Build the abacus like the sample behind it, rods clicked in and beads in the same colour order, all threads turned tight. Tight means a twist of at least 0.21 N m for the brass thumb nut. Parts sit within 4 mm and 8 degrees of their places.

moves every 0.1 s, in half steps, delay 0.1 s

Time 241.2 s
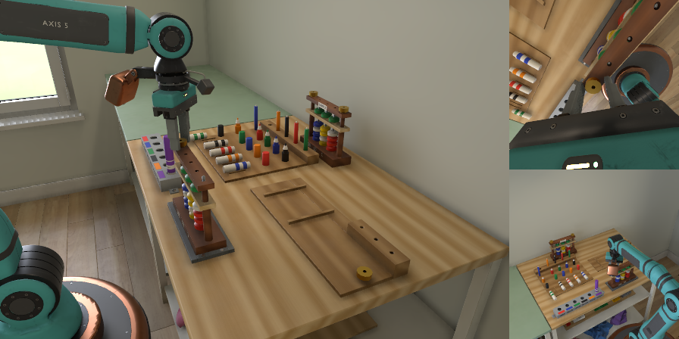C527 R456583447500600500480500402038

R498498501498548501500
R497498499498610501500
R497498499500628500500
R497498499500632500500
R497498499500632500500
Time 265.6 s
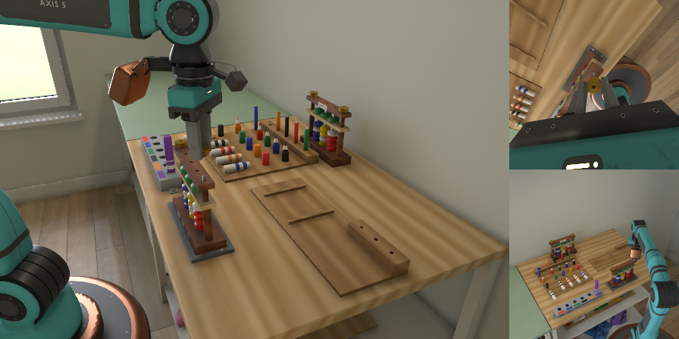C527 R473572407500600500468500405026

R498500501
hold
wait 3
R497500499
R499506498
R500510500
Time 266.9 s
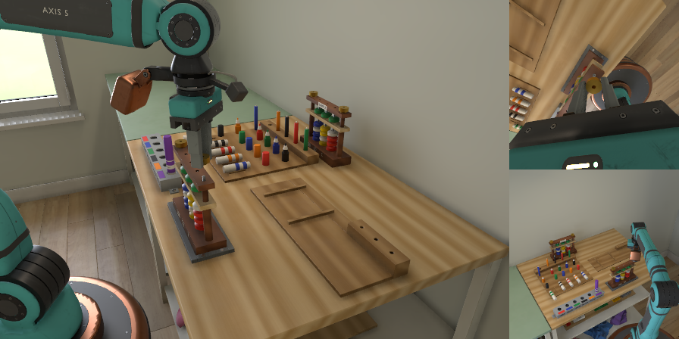C527 R473576407500600500468500405026

R498510501
R497510499
R497510499
R497510499
R498510501
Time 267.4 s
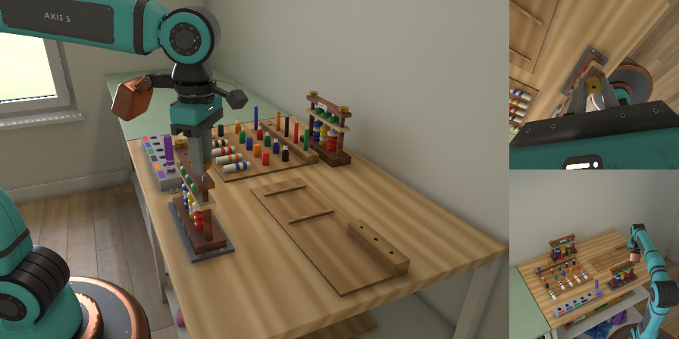C527 R473579407500600500468500405026

R498512501
R498510501
R497508499
R497506499
R497506499
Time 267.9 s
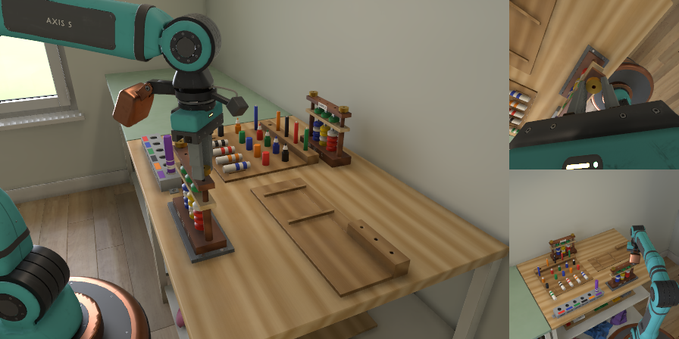C527 R473581407500600500468500405026

R498506501
R498506501
R498506501
R497504499
R498498501
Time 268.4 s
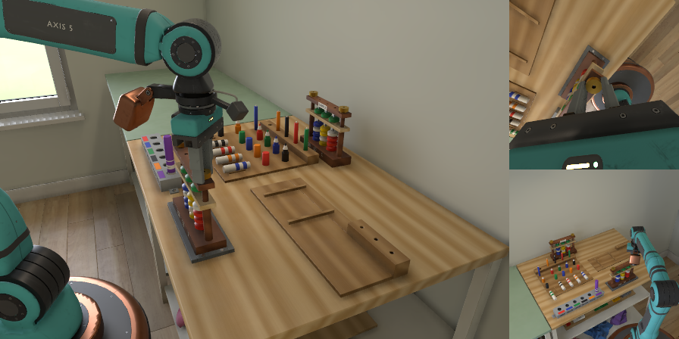C527 R473583407500600500468500405026

hold
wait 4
R498498501500546500500
R498498501500592500500
R498498501500624500500
R498498501500630500500
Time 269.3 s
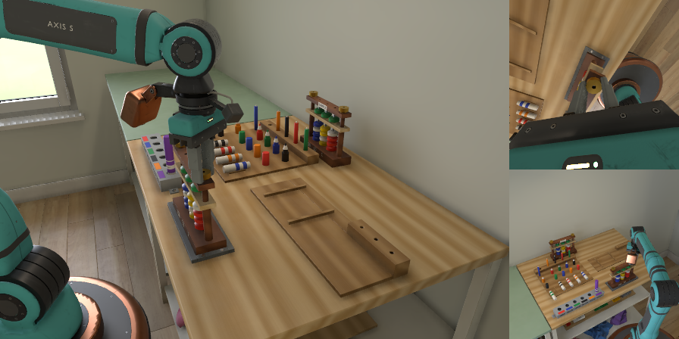C527 R473583407500600500446500416026

R498498501500630500500
R498498501500630500500
R498498501500630500500
R498498501500630500500
R497498499500630500500
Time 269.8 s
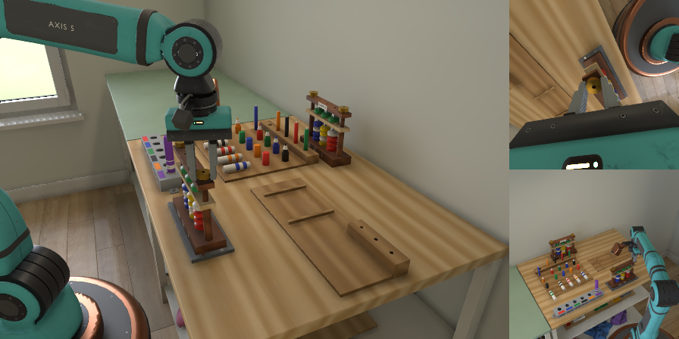C527 R473583407500600500400500502025

R497498499500630500500
R497498499500632500500
R497498499500632500500
R497498499500630500500
R498498501500630500500
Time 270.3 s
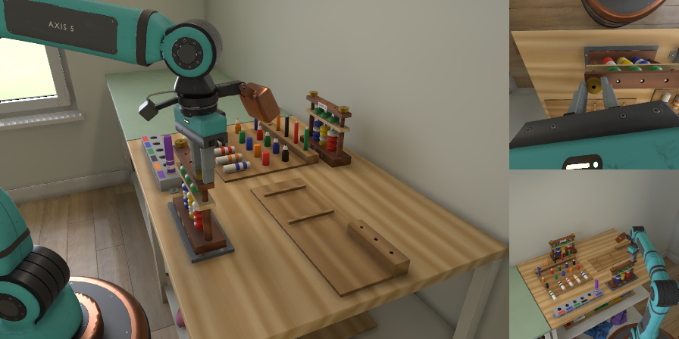C527 R474583407500600500451500587025

R498498501500630500500
R498498501500632500500
R498500501500630500500
R498500501500630500500
R498500501500630500500
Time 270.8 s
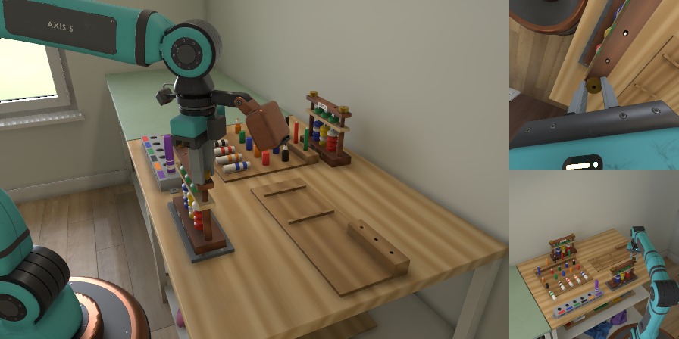C527 R474583407500600500549500587025

R498500501500632500500
R496500501500632500500
R496500501500630500500
R496500501500630500500
R496500501500630500500
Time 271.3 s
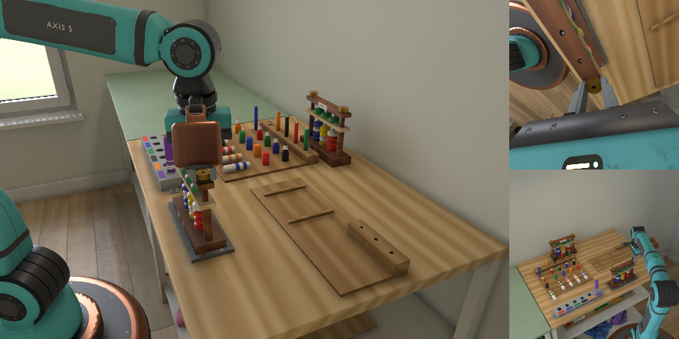C527 R473583406500600500600500503025

R496500501500630500500
R497500503500630500500
R499500503500630500500
R499500503500624500500
R498500501500586500500
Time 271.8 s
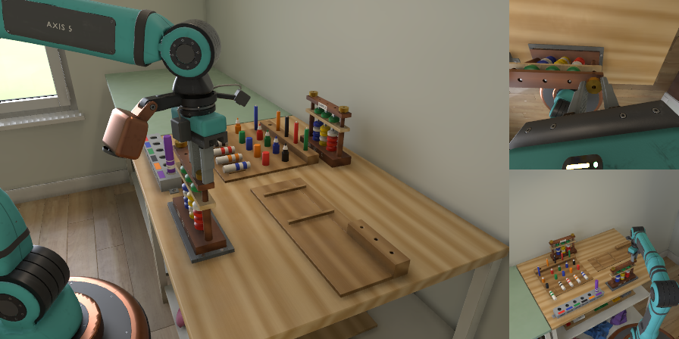C527 R473583407500600499554499416025

hold
hold
hold
hold
R498500501500454500512
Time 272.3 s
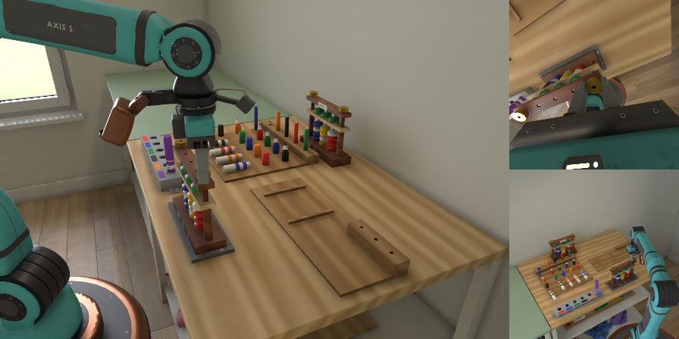C527 R473583407500600499519499402025

R498500501500408500500
R500500500500376500500
R500498500500370500500
R500496500500370500500
R498496501500368500500
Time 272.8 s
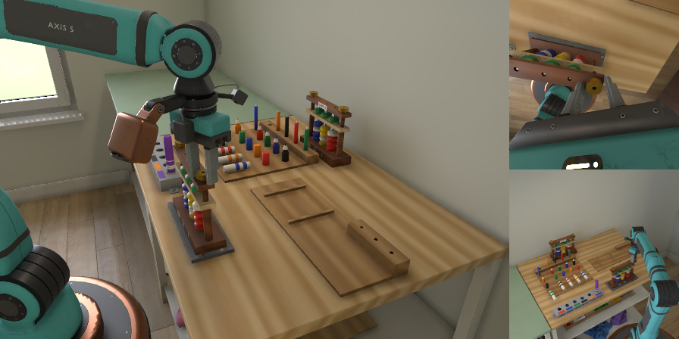C527 R473584407500600500581500442037

R498498501500368500500
R497498499500368500500
R497498499499370498500
R497498499501370497500
R498498501501370497500
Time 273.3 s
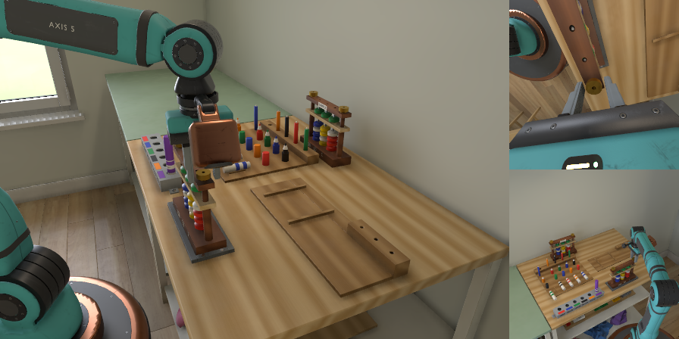C527 R474584407500600500592500540037

R498498501500370500500
R498498501500370500500
R497498499500370500500
R497498499502370499500
R497498499502370499500
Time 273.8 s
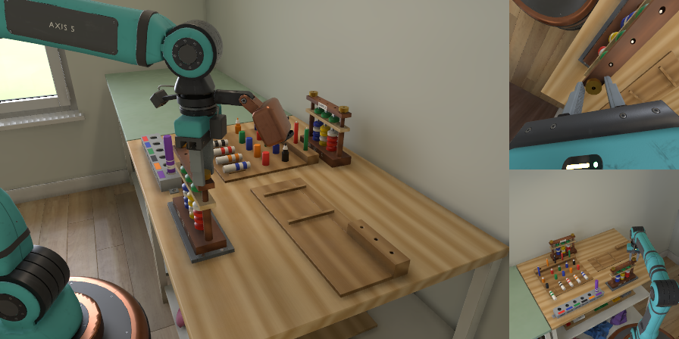C527 R473584407500600500513500599037

R497498499502370499500
R498498501500370500500
R498498501500370500500
R498498501500368500500
R497498499502368499500
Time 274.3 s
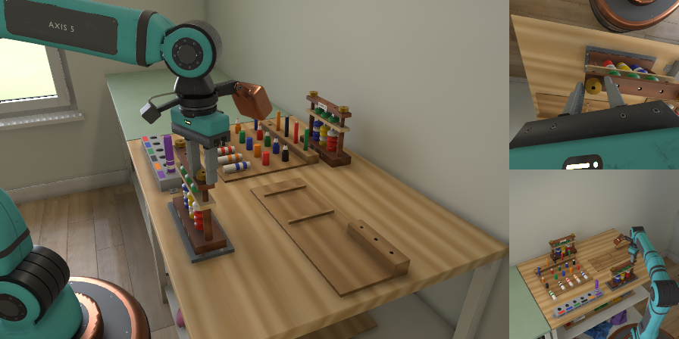C527 R473584407500600500422500563037

R497498499502370499500
R497498499500370500500
R497498499500370500500
R498498501501370502500
R500498500501370502500
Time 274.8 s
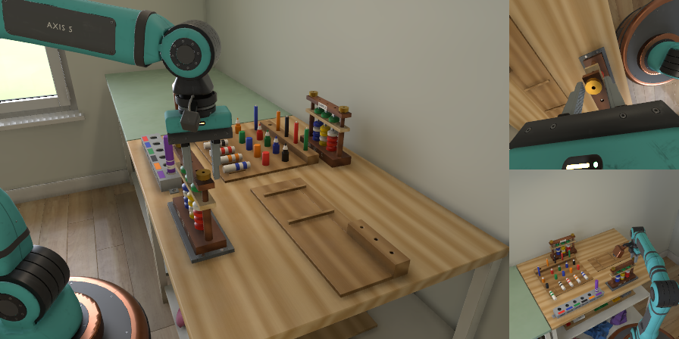C527 R473584407500600500406500466037

R500498500498370501500
R497498499500384500463
R497498499500460500500
R497498499500548500500
R498498501498610501500
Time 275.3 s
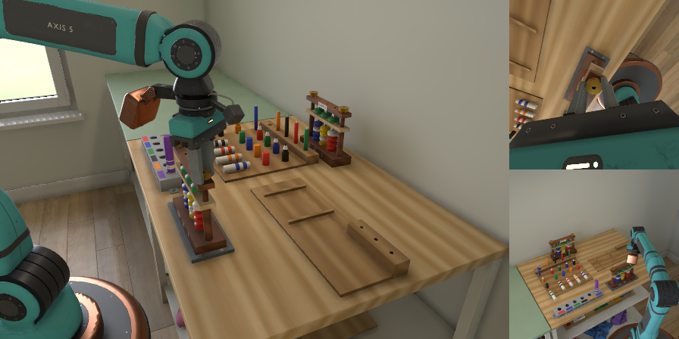C527 R473584407500600500452500412026

R498498501500630500500
R497498499500632500500
R497498499500632500500
R497498499500630500500
R497498499500630500500
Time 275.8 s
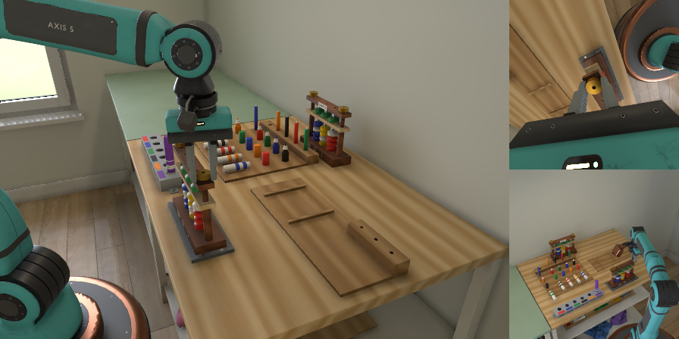C527 R473584407500600500400500492025

R497498499500630500500
R497498499500630500500
R498498501500630500500
R498498501500630500500
R498498501500632500500
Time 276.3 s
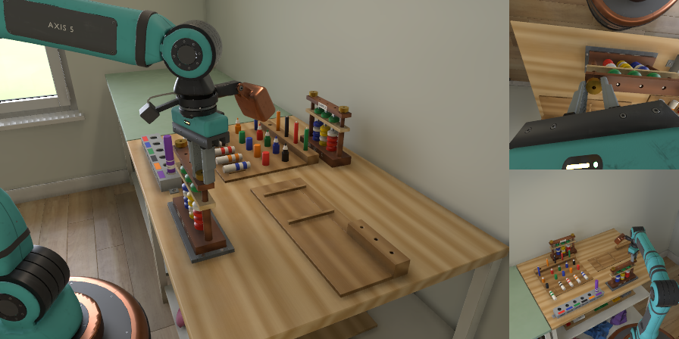C527 R473584407500600500442500581025

R498498501500632500500
R498498501500630500500
R498498501500630500500
R498498501500630500500
R496498501500632500500
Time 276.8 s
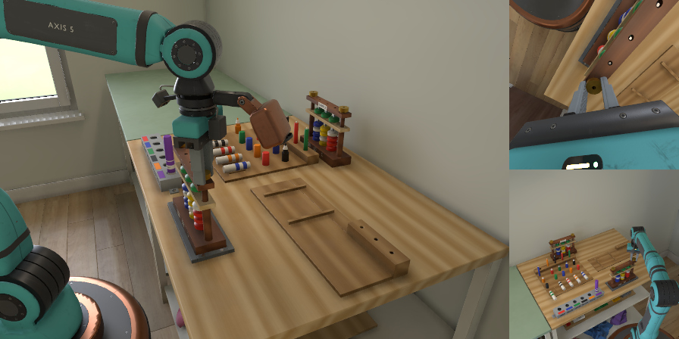C527 R474584407500600500540500592025

R496498501500630500500
R498498501500630500500
R499498503500630500500
R499498503500630500500
R498498501500630500500
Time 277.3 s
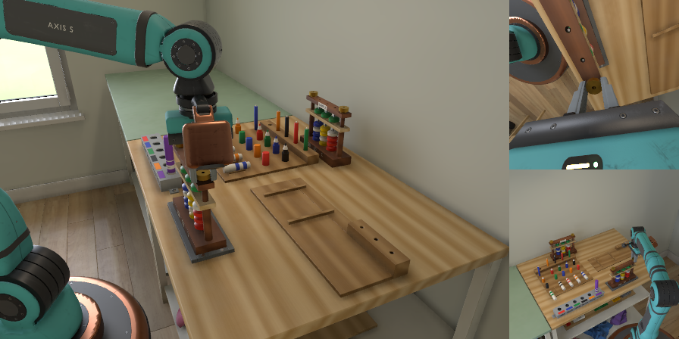C527 R473584407500600500599500513025

R496500501500630500500
R498498501500632500500
R498498501500632500500
R498498501500632500500
R498500501500622500500
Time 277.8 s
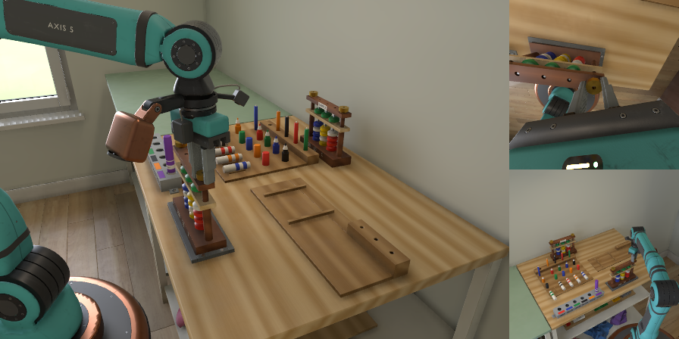C527 R473584407500600500562500422025

R498500501500584500500
R498498501500540500500
hold
R498498501500502500500
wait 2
R498498501500454500512
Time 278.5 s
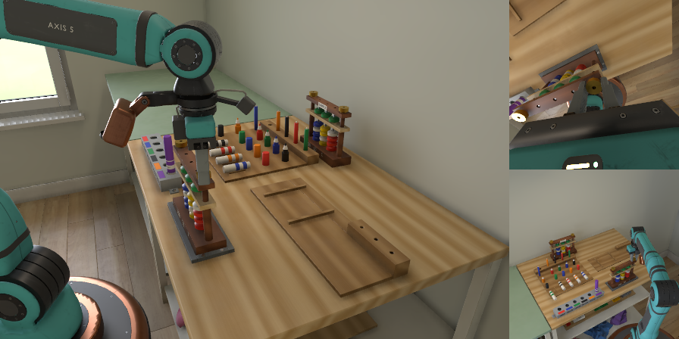C527 R473584407500600500519500402025

R498498501500408500500
R498498501500376500500
R497498499500370500500
R497498499500370500500
R497498499499368498500
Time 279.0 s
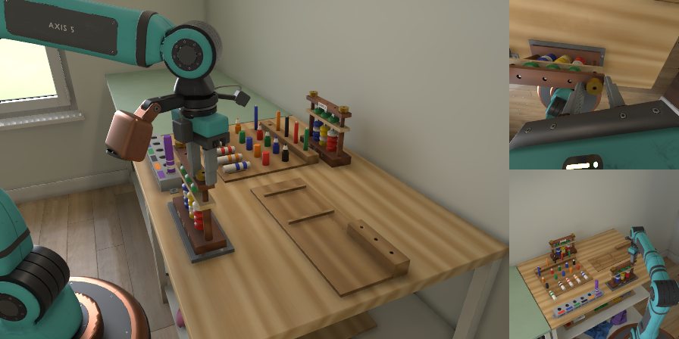C527 R473584407500600500575500434037

R498498501499368498500
R498498501499370498500
R498498501500370500500
R497498499500370500500
R497498499500370500500
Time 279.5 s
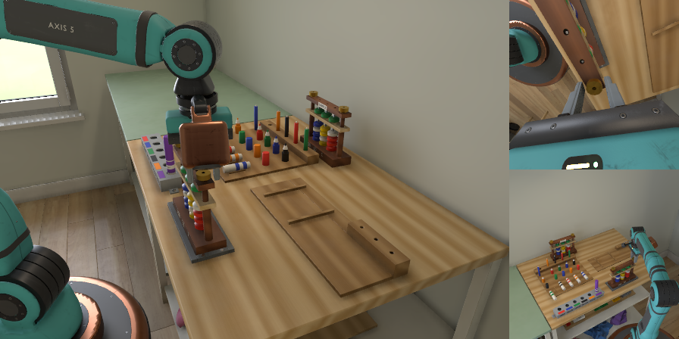C527 R473584407500600500595500530037

R497498499502370499500
R498498501502370499500
R498496501502370499500
R498496501501370497500
R497498499501368497500
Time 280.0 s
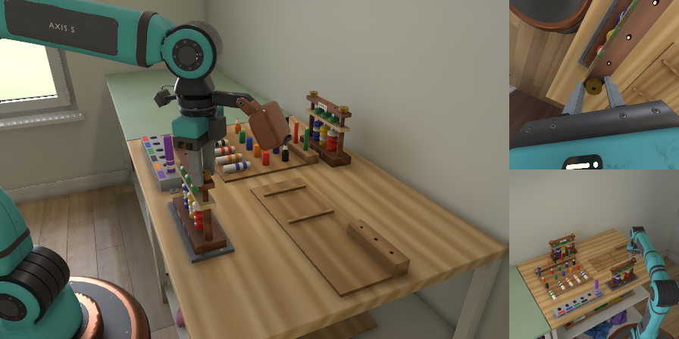C527 R473584407499600500524500597037

R497498499500368500500
R497498499500370500500
R500498500500370500500
R497498499502370499500
R497498499500370500500
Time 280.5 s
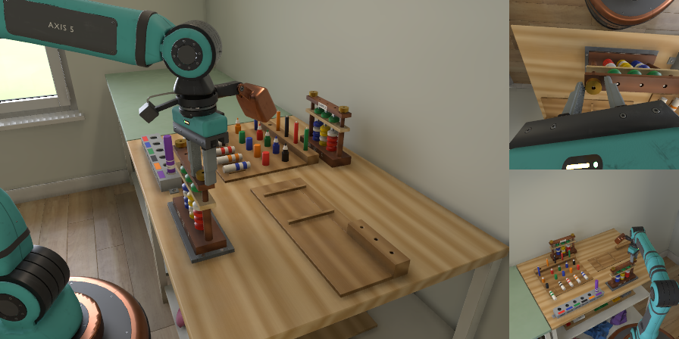C527 R473584407500600500429500570037

R497498499500370500500
R500498500501370502500
R500498500501370502500
R500498500501370502500
R497496499500368500500
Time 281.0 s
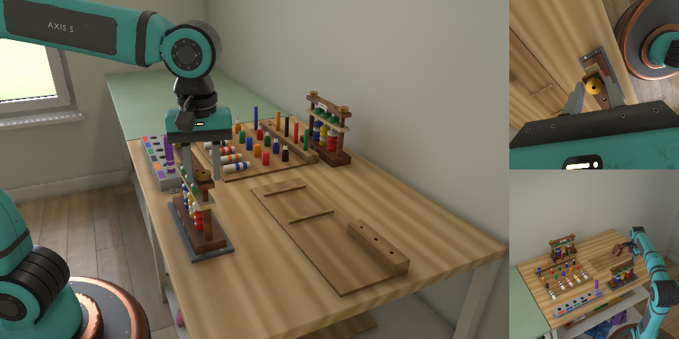C527 R474584407500600500403500476037

R497496499500368500500
R497498499500384500463
R498498501500462500500
R498498501500548500500
R498498501500610500500
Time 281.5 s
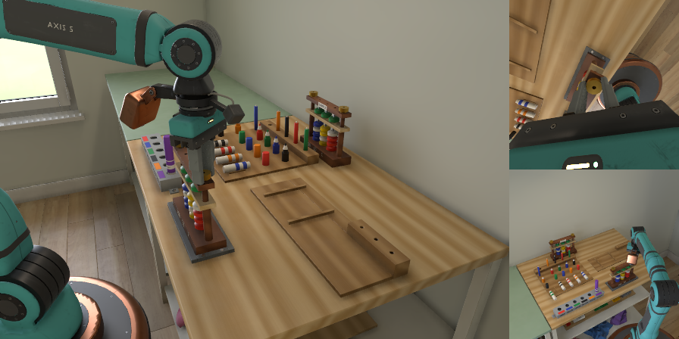C527 R473584407500600500456500410026

R498498501500628500500
R498498501500632500500
R498498501500632500500
R497498499500632500500
R496498499500630500500
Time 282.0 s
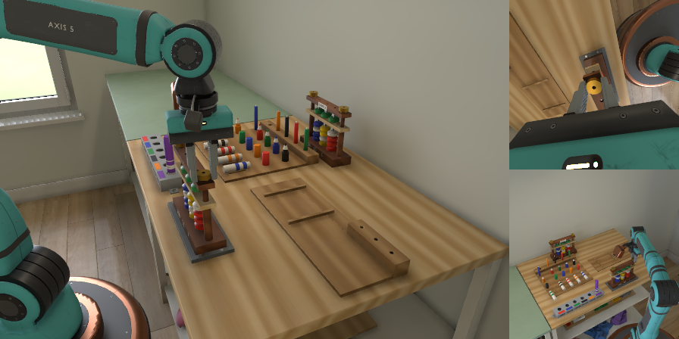C527 R474584407500600500402500482025

R496500499500630500500
R498498501500630500500
R498498501500630500500
R498498501500630500500
R498500501500632500500
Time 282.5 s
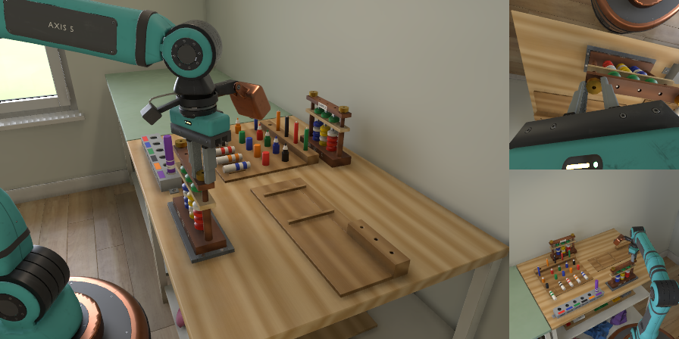C527 R474584407500600500434500575025

R498500501500632500500
R498500501500630500500
R498500501500630500500
R498500501500630500500
R498500501500632500500
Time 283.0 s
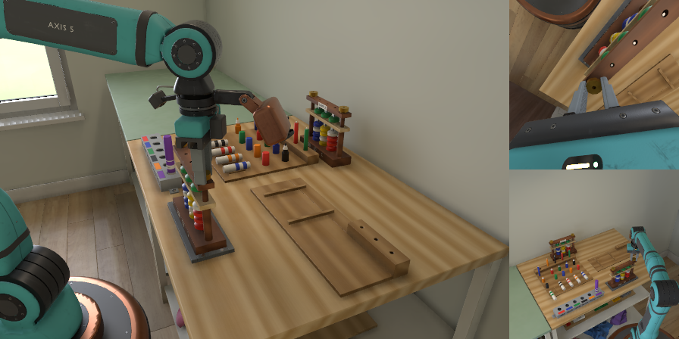C527 R473584407500600500530500595025

R498500501500630500500
R498500501500630500500
R498500501500630500500
R498500501500632500500
R498500501500632500500
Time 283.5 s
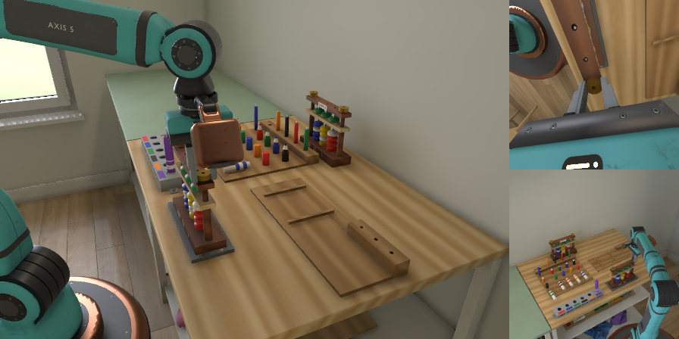C527 R473584407500600500597500524025

R498500501500630500500
R498500501500630500500
R498500501500630500500
R498500501500630500500
R498500501500622500500
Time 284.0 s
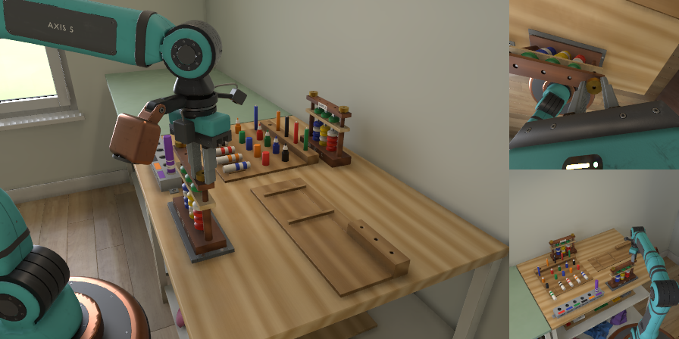C527 R473584407500600500570500429025

R498500501500586500500
hold
hold
hold
hold
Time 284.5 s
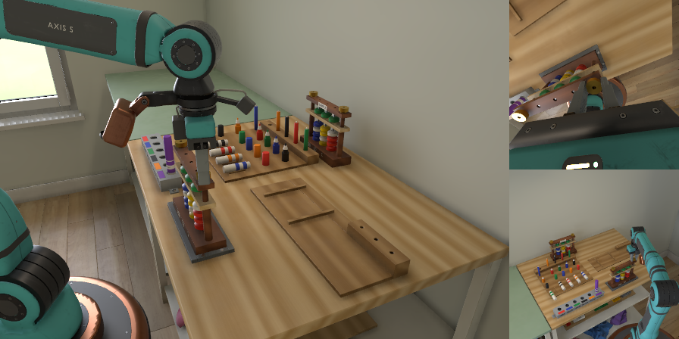C527 R473584407500600500519500402025

R498500501500454500512
R498500501500408500500
R498500501500374500500
R497498499500368500500
R497496499499370498500
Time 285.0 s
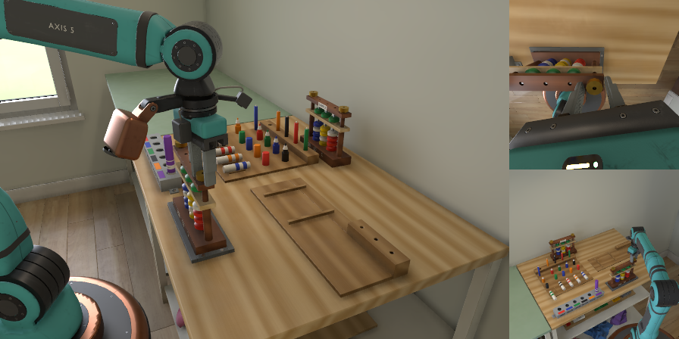C527 R473584407500600500568501426037

R497496499499370498500
R498498501499370498500
R498498501500368500500
R498498501500370500500
R497498499499370498500
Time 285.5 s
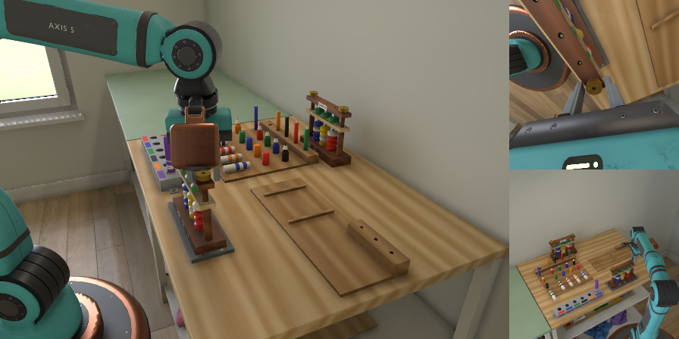C527 R473584407499600500598500520037

R497498499499370498500
R497498499499370498500
R498498501500370500500
R498498501502370499500
R498498501502368499500
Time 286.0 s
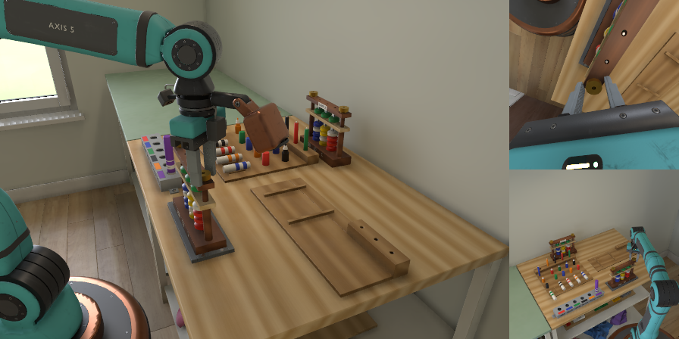C527 R473584407500600499534501594037

R497498499502368499500
R497498499500370500500
R497498499500370500500
R497498499500370500500
R497498499502370499500
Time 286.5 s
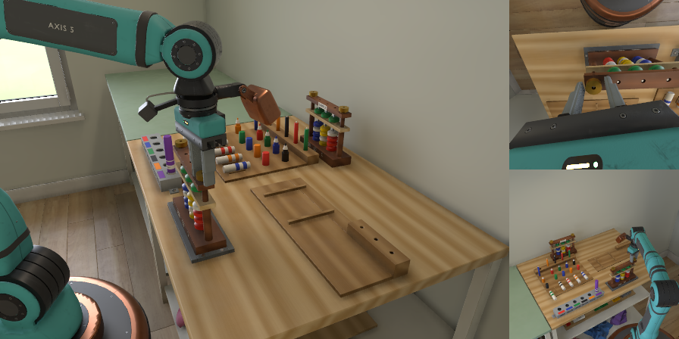C527 R473584407500600500436500577037

R500498500502370499500
R500498500501370502500
R500498500500370500500
R497498499500370500500
R497498499500370500500
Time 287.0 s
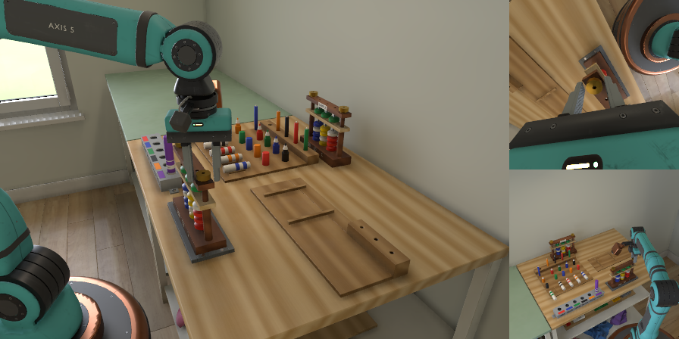C527 R474584407500600500401500486037

R497498499500368500500
R498498501499368503500
R498498501498384501463
R498498501498462501500
R497498499500548500500
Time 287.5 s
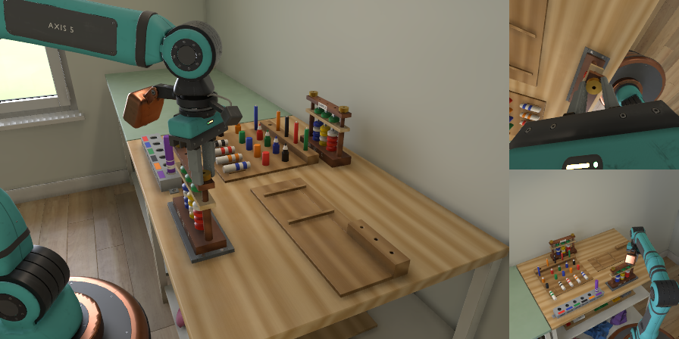C527 R473584407500600500456500410026

R498498501500610500500
R498498501500628500500
R497498499500632500500
R497498499500632500500
R497498499500632500500
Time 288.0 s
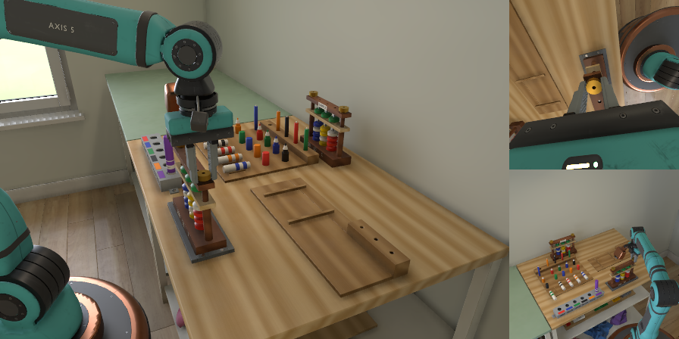C527 R473584407500600500404500472026

R497498499500630500500
R497498499500630500500
R497498499500630500500
R498498501500630500500
R498498501500630500500
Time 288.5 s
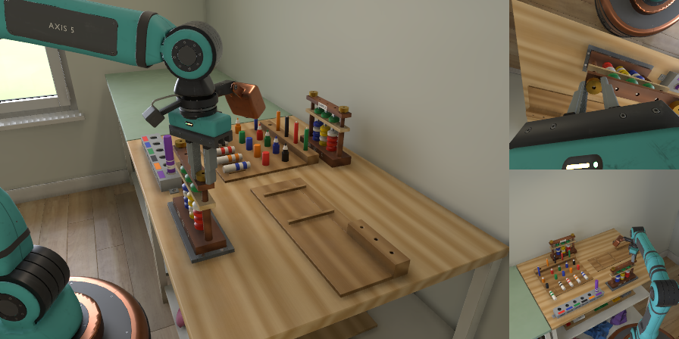C527 R473584407500600500426500568026

R498498501500630500500
R498498501500632500500
R498498501500632500500
R498498501500630500500
R498498501500630500500
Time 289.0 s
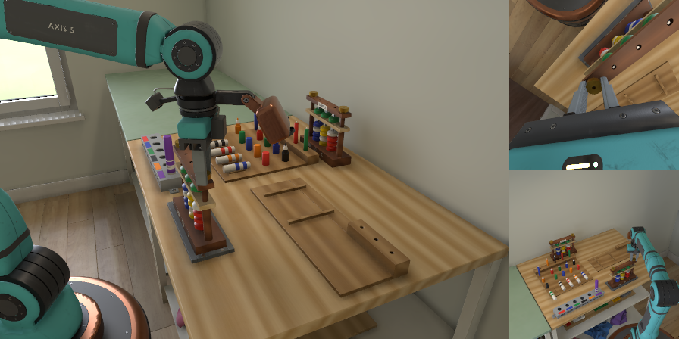C527 R474584407500600500520500598026

R496498501500630500500
R496498501500630500500
R498498501500630500500
R498498501500630500500
R498498501500632500500
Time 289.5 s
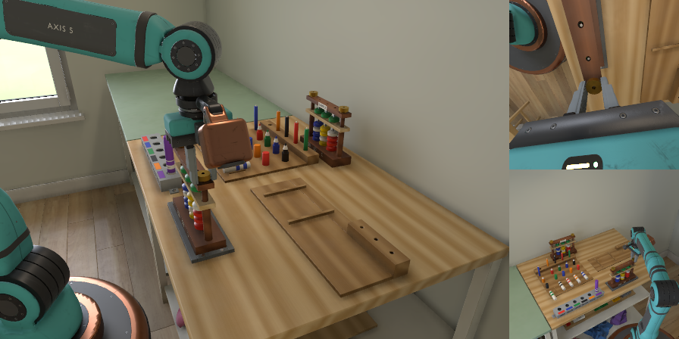C527 R473584407500600500594500534026

R498498501500632500500
R498498501500630500500
R498498501500630500500
R498498501500630500500
R498498501500630500500
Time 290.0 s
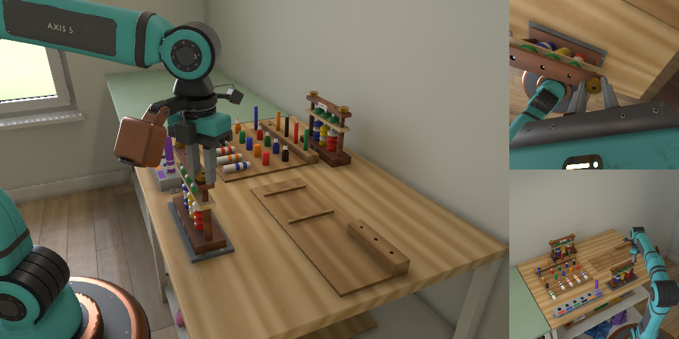C527 R473584407500600500577500437026

R498498501500624500500
R498498501500586500500
hold
R498498501500510500500
hold
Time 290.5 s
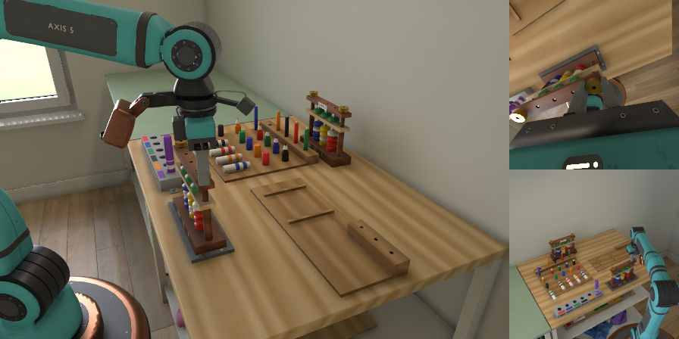C527 R473584407500600500520500402026

hold
R498498501500458500512
R498498501500414500500
R498498501500384500500
R497498499500380500500
R497498499500378500500
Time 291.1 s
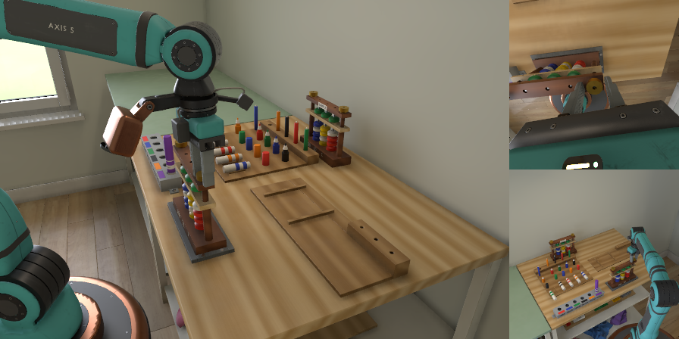C527 R473584407500600500557500418038

R497498499500378500500
R498498501500378500500
R498498501499380498500
R498498501499380498500
R497498499499378498500
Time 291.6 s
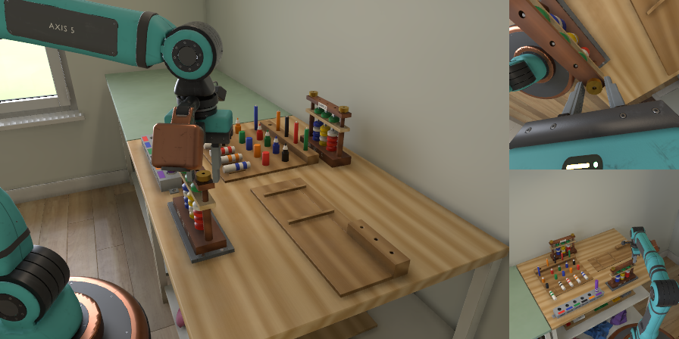C527 R473584407500600500600500500038

R497498499500378500500
R497498499500378500500
R498498501500380500500
R498498501502380499500
R497498499502378499500
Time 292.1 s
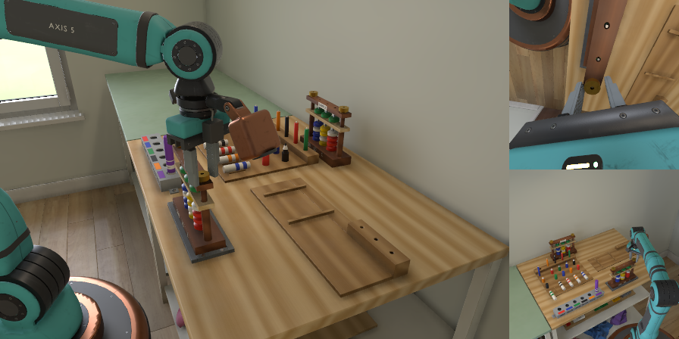C527 R473584407500600500558500581038

R497498499502378499500
R496500499500378500500
R496502501500378500500
R497504499500376500500
R497502499503376501500
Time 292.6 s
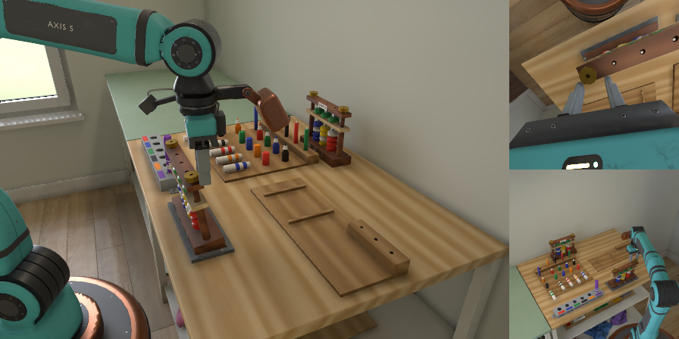C527 R473583407500600500468501595037

R497498499501378502500
R497498499500378500500
R497498499500378500500
R497498499500392500463
R500498500501464502500
